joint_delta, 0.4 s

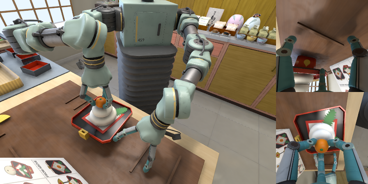R joints 86 54 -75 116 -133 127 98, 440 -272 164, 1 0 -100, -15 99 0, 33, tips 0 -24 145, 18 15 145, -24 10 146. L joints 83 -13 -94 34 -97 87 29, 575 -160 58, -11 -36 -93, 97 18 -19, 142, tips 0 82 147, 71 -41 147, -69 -39 148. Torso joints 332. Base. Camera 825 -236 515, -75 20 -63, 22 97 5

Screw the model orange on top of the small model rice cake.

R512502475498517473371485t500532481i466475471m544481467 L500496498496499502497500t500500500m495493497 B500500500
